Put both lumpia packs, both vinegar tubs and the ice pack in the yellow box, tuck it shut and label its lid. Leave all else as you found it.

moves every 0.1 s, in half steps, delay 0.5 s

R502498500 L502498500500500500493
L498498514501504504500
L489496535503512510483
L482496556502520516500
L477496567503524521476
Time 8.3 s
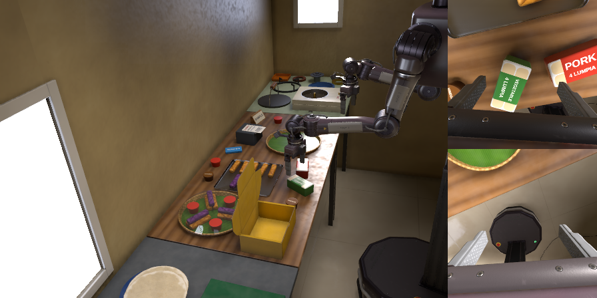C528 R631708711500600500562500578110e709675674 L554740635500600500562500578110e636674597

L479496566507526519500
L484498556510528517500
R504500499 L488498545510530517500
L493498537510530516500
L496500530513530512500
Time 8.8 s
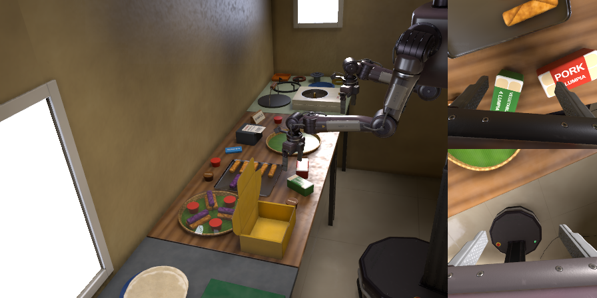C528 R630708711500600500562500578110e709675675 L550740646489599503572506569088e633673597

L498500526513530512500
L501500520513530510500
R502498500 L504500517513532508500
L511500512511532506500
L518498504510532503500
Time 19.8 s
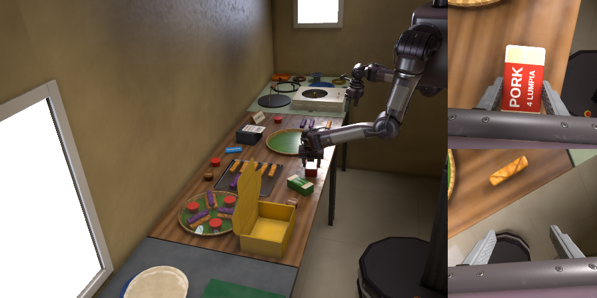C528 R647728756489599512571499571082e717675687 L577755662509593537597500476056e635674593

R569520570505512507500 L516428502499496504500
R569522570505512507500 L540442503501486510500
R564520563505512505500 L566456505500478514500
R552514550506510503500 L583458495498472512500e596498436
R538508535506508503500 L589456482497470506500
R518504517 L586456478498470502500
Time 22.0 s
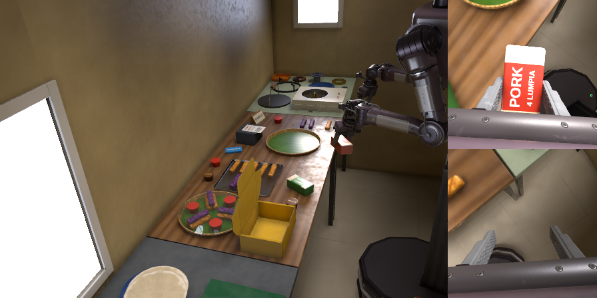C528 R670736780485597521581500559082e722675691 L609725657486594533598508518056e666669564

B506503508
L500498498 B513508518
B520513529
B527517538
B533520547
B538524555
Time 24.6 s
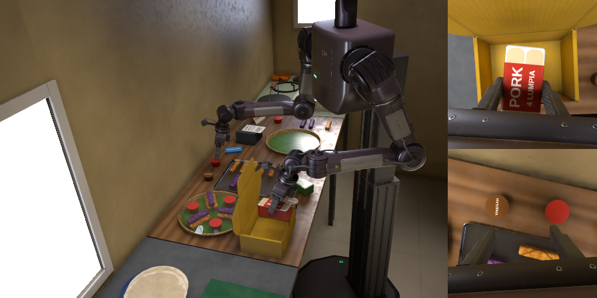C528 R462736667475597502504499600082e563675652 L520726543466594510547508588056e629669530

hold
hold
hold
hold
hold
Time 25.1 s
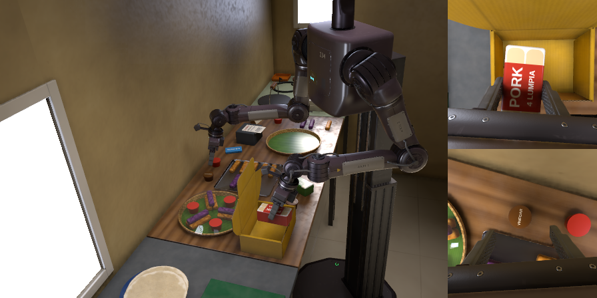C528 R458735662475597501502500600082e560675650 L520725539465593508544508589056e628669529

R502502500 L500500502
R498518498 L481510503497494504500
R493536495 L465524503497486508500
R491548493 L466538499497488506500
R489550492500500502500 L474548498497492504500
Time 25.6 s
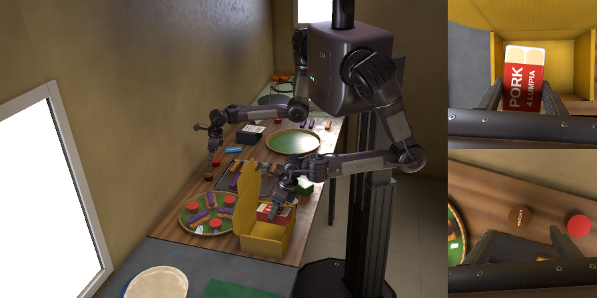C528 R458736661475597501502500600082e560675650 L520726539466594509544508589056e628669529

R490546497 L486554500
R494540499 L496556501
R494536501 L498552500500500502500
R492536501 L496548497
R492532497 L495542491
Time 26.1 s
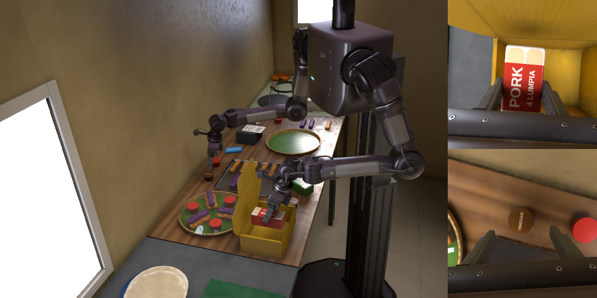C528 R456744660475597501502500600082e557674653 L513732539462592504537511592056e621671519

R494526499 L495534489
R496514499 L499524490
R500506500 L501516494
L503508496
L502502498
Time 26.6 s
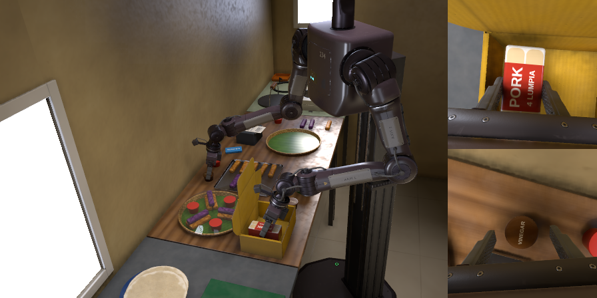C528 R453756660474597501502500600082e551673654 L510748539461592503536513593056e616672518

hold
hold
R502498498500500500465 L502500498500500500510
L502498498500500500506
hold
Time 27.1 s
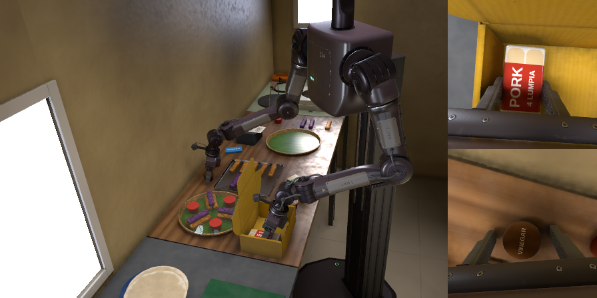C528 R452759660474597501502500600082e550672654 L510753537461592503536512593056e615672518

L502498500
hold
hold
hold
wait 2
R502498500500500500495
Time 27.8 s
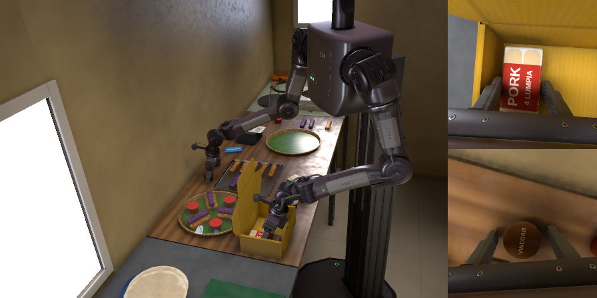C528 R452759660474597501502500600061e550672654 L510753537461592503536512593062e615672518

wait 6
R502474498 L502476500
R502448498 L502450500
R506434497 L502432498
R517432490 L506428503500500500505
R536440473500496500500 L519440525502506500500
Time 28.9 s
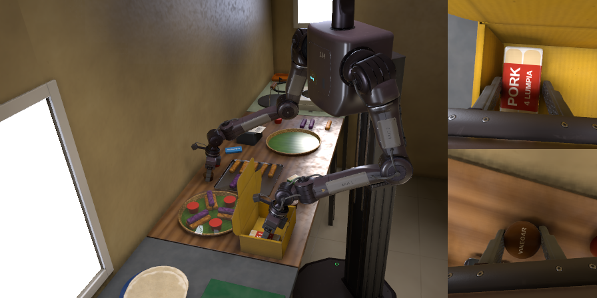C528 R452759660474597501502500600050e550672654 L510753537461592503536512593062e615672518

R558454458500494500500 L532458547504512503514
R574466446500494502500 L547478569504516503500
R581472440500492502500 L555492582504518503515
R583476441500490500500 L557498587506520503500
R583476443500488500500 L557500587506520503500
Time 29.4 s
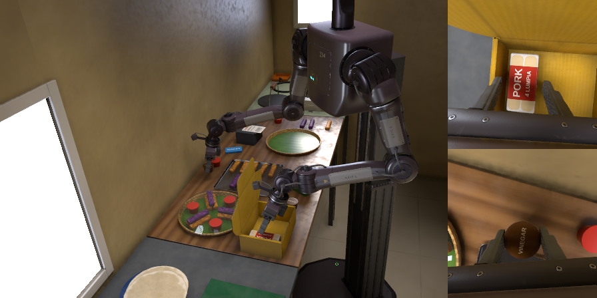C528 R456744658474597500500500600050e558674652 L511737540461592504538512592062e620671518

R585476443500484500500 L556502589504518501500
R586474447500480500500 L556502589504518501500
R586472449500478500500 L556500589504518501500
R588472449500474500500 L558502589504516499500
R590474450500472498500 L558504589503516496500
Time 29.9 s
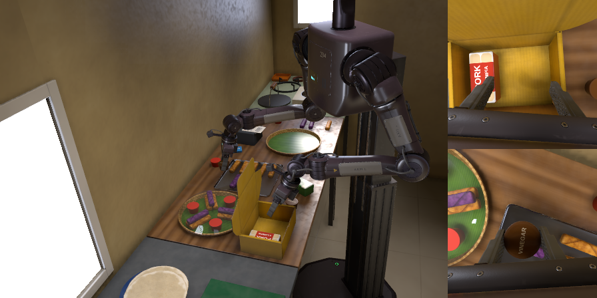C528 R477735642473596498492500600050e581674649 L525734562461591515553509585085e626667513

R589474452500472498500 L556504589503516496500
R585476455500472498500 L554502588501518496500
R576478460498472498500 L554502588501518494500
R561482470498478498500 L556504589501518492500
R543488478500484500500 L555506586499518494500
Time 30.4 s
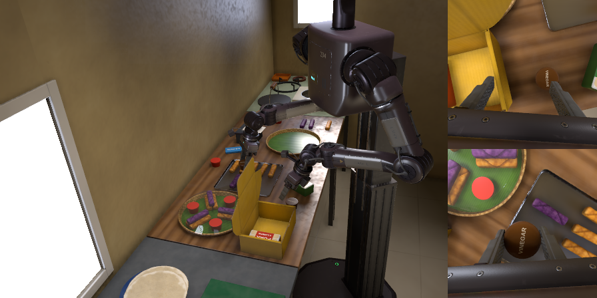C528 R501728628474596493470499595050e601667655 L541735586465591524566506575085e624668512

R524494487500492500500 L542520578499516494500
L527534566501512494500
L512538544
L501534522500502498500
L499520508
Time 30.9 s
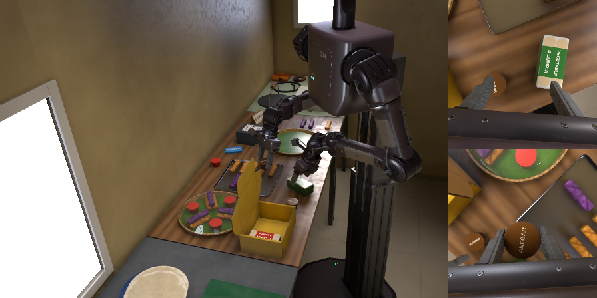C528 R520723618477597487449500586050e610658668 L556737611474592529578502563085e618672522

hold
hold
hold
hold
hold
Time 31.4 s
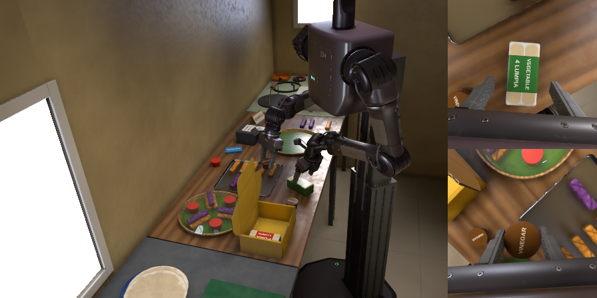C528 R521723618478597487449500586050e610658668 L559745622479593530581500558085e616673531

L500500498
R500500498
L500500498
hold
L500498498
hold
L500506500
L497520506
L495528509
L494530511500498502500
L495528509
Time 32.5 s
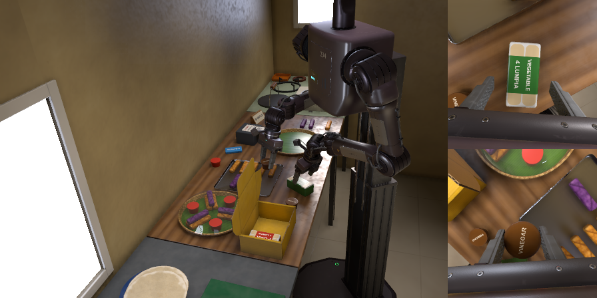C528 R520723618478597487449500586050e610658668 L559745622479593530581500558085e616673531

L497524508502498500500
L497518504
L500508502
L500502500
hold
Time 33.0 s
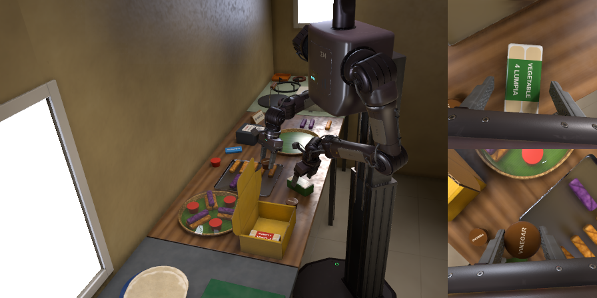C528 R520723618478597487449500586050e610658668 L558752624478593530581501559085e614674536

hold
L502500498500500500468
hold
hold
hold
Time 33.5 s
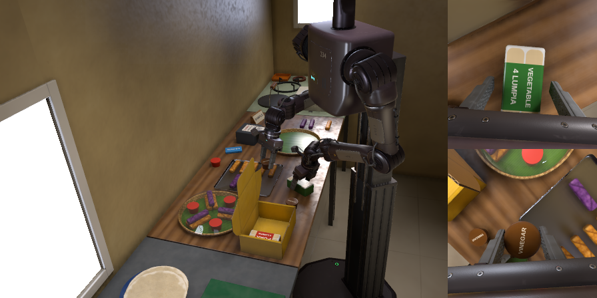C528 R520723618478597487449500586050e610658668 L557755625478593530580500560085e614674537

hold
hold
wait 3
L500498500500500500495
hold
hold
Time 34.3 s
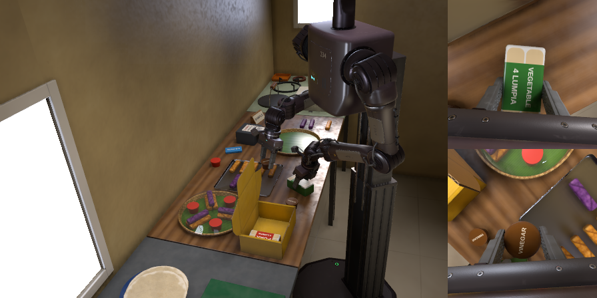C528 R520723618478597487449500586050e610658668 L557755625478593530580500560056e614674537

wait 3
R509486511 L502474498
R517476523 L503446496
R521476525 L501432492500498500500
R517480521 L497430481500496502500
R509488511500500498500 L482440455502492502500
L470456425503488505500
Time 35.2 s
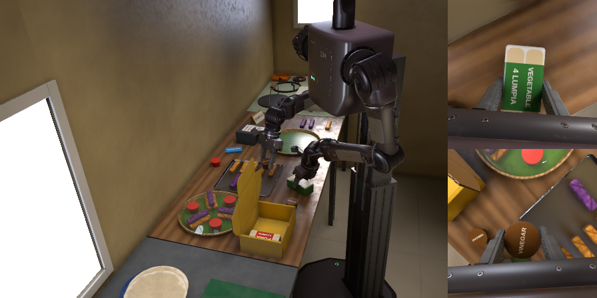C528 R521722618478597487449500586050e612657666 L557755625478593530580500560056e614674537

R500498498 L462468408505484505500
L461474404505482505500
L461476402506480503500e548478462
L461476402504478501500e550476475
L459478403504474499500e544478488
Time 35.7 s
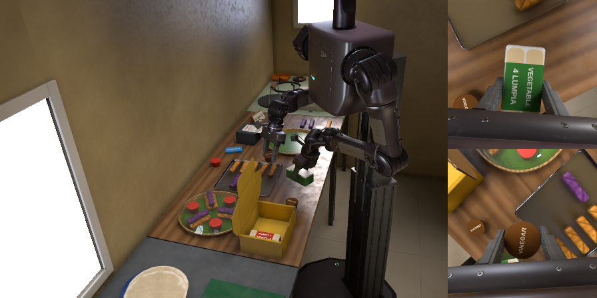C528 R524718624478597486449501586050e619654656 L554738618475592530577500563056e616673527

L453480405506472499500
L446486408507472495500
L440492411505472493500
R500500500 L438498419503476490500
L441500429503480490500
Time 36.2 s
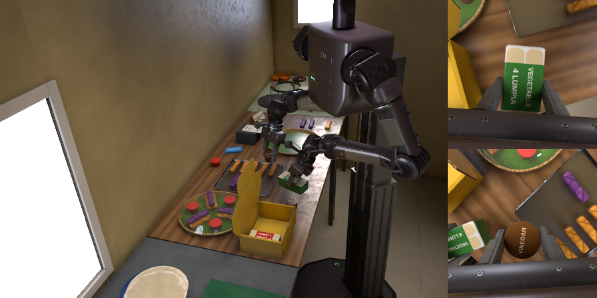C528 R524717623479597487449500586050e620654656 L543730591468590529564498577056e629667517

L451500445501484492500
L467500461501488492500
L483500479
L497500494500498500500
hold
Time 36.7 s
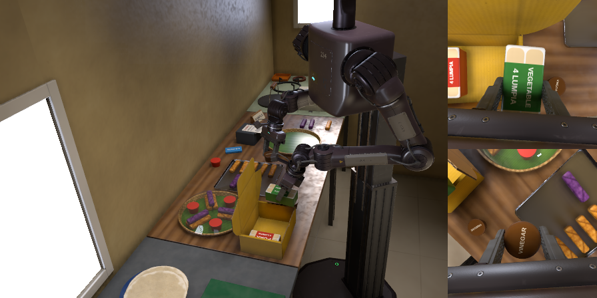C528 R524718623479597487449500586050e619654656 L527728567467591525543491590056e631668534

hold
hold
hold
L502498502
hold
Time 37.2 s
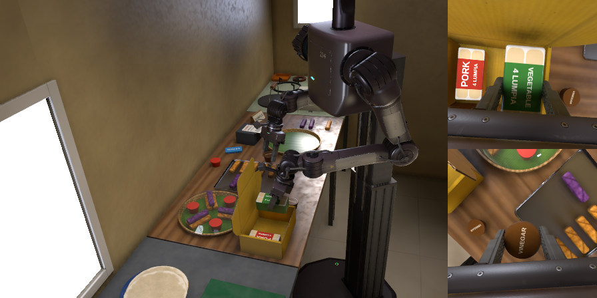C528 R524718623479597487449500586050e619654656 L521729560469592524536488593056e626670540

hold
hold
L500520500
L498544502
L498554502
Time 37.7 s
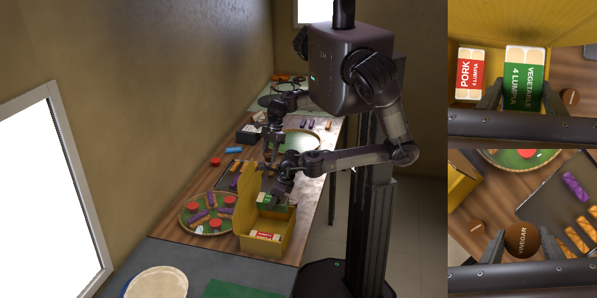C528 R524718623479597487449500586050e619654656 L521729561469592524536488593056e626670540

L498558502
L497556504
L499550506
L503542508e490502503
L507534511e493502505
L507524511
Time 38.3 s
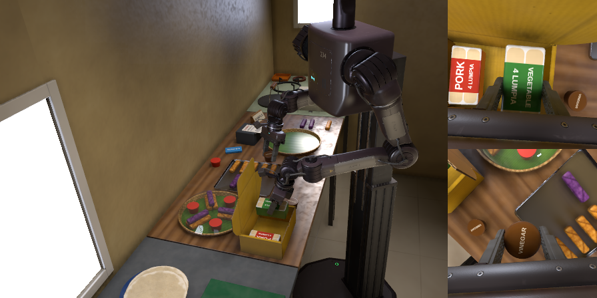C528 R524718623479597487449500586050e619654656 L520738561469592524536488593056e624671536

L505516505
L502508502
L502504500500500500510
L502502500500500500506
hold
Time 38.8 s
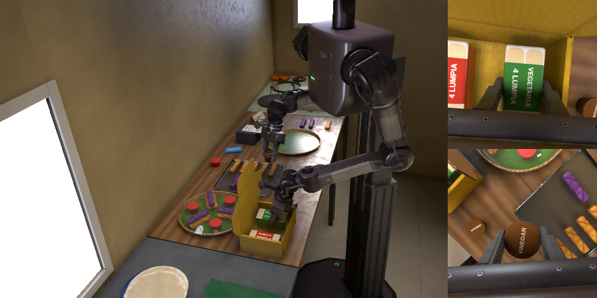C528 R524718623479597487449500586050e619654657 L520750563469592524536488593056e621672536

hold
hold
hold
hold
hold
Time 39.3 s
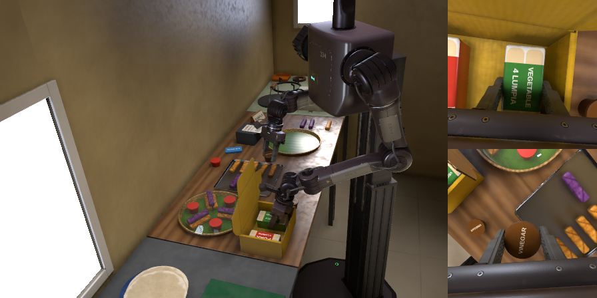C528 R524718623479597487449500586050e619654656 L520754564469592524536488593056e620672536

L502476500
L502452500
L502436500
R505498497500498500500 L506432501500502500500
R513502476500492502500 L524438505500504500500
R525506451498484502500 L547452511498506498500
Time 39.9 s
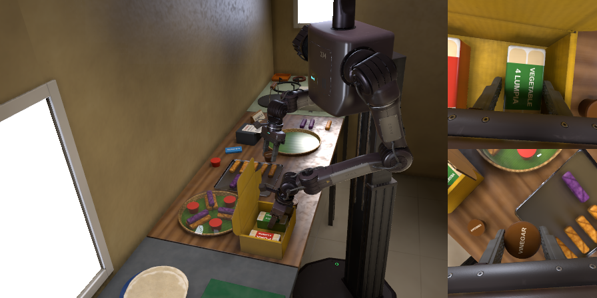C528 R524718623479597487449500586050e619654656 L520751564469592524536488593062e621672536

R532510426498478500500 L572472518494510497500
R531508403498474500500 L588490520494512497500
R522502396500476500500 L596502521495514495500
R507496392500478500500 L596508521495514493500
R493494390500482500500 L588514520497514492500
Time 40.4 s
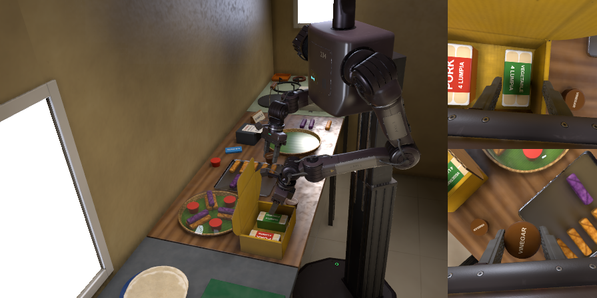C528 R527718618479597485443500582050e616653668 L525735565470592524538489592062e629669535

R485494389500484502500 L578518521497512492500
R483502391500484502500 L560516518497508494500
R482510395500484500500 L542512514499506496500
R482522399498486500500 L523508509
R481532403498486500500 L508502503500502500500
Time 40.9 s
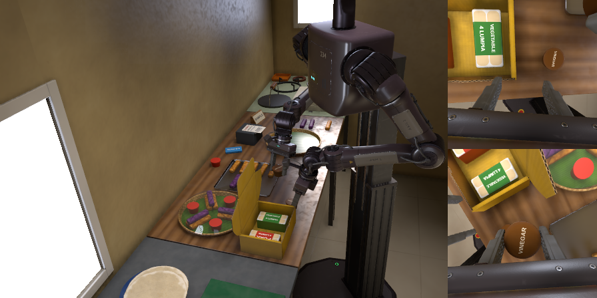C528 R530719590482597481427500569050e586664678 L550735571478595522549491587062e640661519

R482540411498488500500
R485542421498490500500
R488534440500492500500 L502500502
R494524459500494500500
R498512482
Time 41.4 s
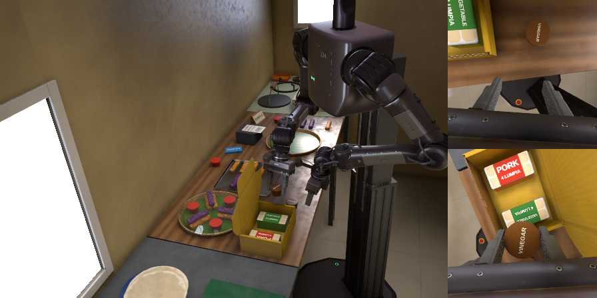C528 R525724561485597479418499558050e570675655 L560738574482596522553490584062e641659514

R500502498
hold
hold
hold
hold
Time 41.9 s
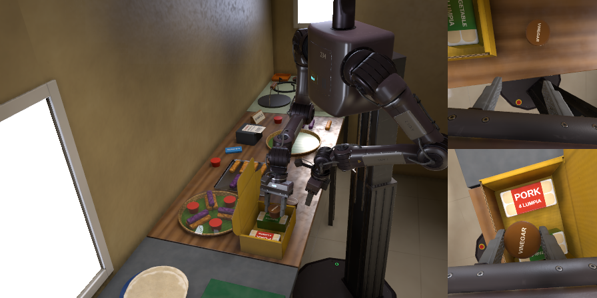C528 R521732546487597479415500552050e563676642 L560738574482596522553490584062e641659514

hold
R501500504
hold
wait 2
R491520505
R483540510
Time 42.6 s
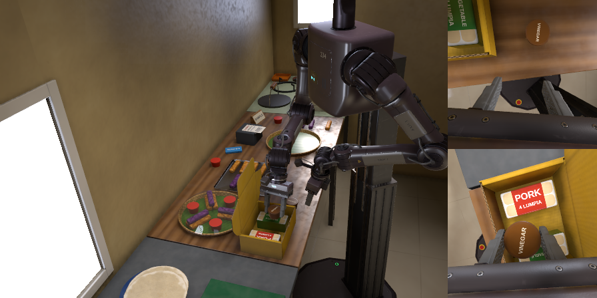C528 R521732546487597478415500552050e563676642 L560738574482596522553490584062e641659514

R483546510
R489544507
R495542505
R497540504
R500538502
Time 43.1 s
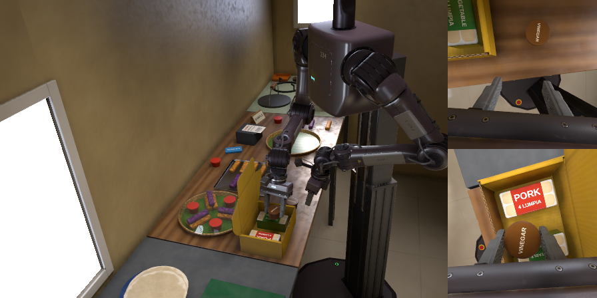C528 R520734547487597478415500552050e563676642 L560738574482596522553490584062e641659514

R502538500
R500536502
R500532502
R502524502
R502516500
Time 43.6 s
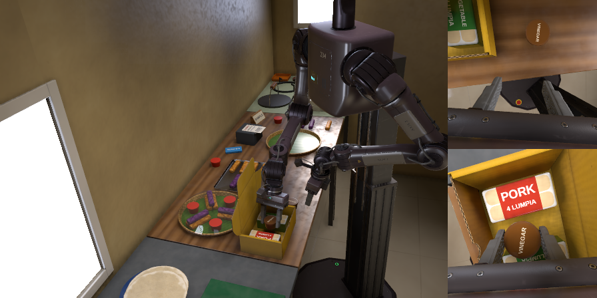C528 R517748548487597478415500552050e560675641 L560738574482596522553490584062e641659514

R502508500
R502504502498500500510
hold
hold
hold
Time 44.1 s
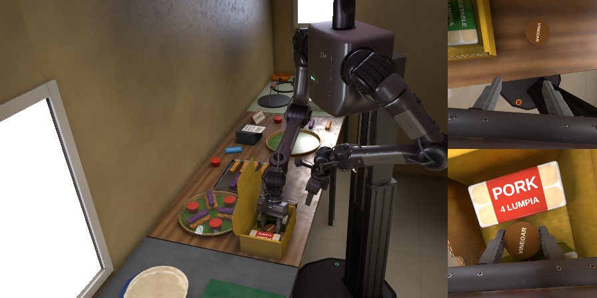C528 R517757549487597479415500552050e559675639 L560738574482596522553490584062e641659514

hold
hold
hold
hold
R502474502
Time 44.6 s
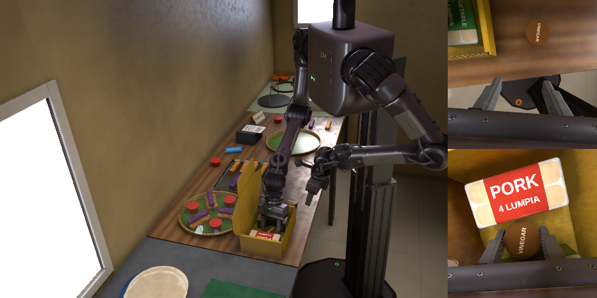C528 R517758548487597478415500552054e559675639 L560738574482596522553490584062e641659514

R502448500
R508432497
R514424498
R522420503
R522424515500504500503
R521440549500514500500
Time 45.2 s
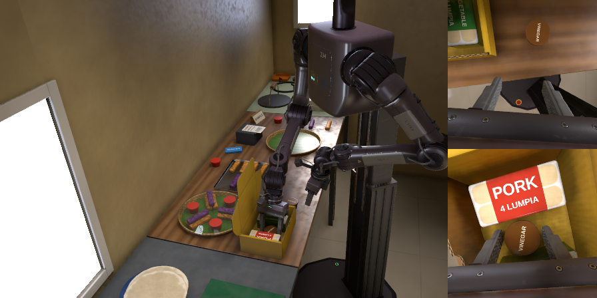C528 R517753548487597478415500552060e560675640 L560738574482596522553490584062e641659514

R519460583500522498506
R519470599501524496500
R518472603499524496503
R518472603498524498500
R518472601500524498504 L499498504500500500517
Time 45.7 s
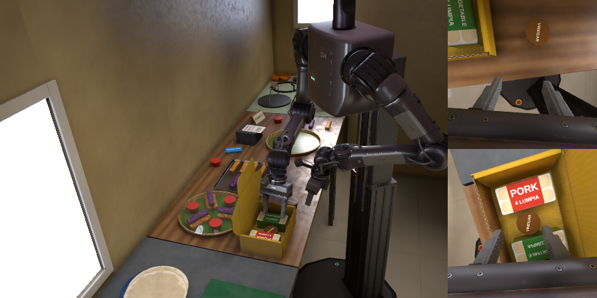C528 R522733553486596478417500556060e565675648 L560738574482596522553490584062e641659514

R516474601500524498500 L487494520498504502500
R514476603500524498503 L472490541494510503520
R506482604500524498500 L455492560491516505500
R496490602502522500500 L446500571489520507500
R482500602506520503500 L454524558491516505500
